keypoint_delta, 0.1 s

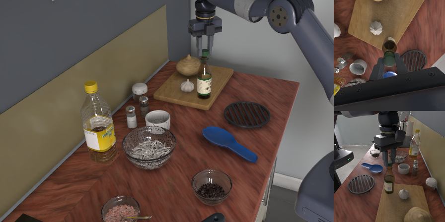R 115 540 1201, 0 100 0, 94 1 35, 29. Camera 757, -3 55 83, 100 5 0

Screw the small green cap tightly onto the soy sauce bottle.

R500500500527500510473500490
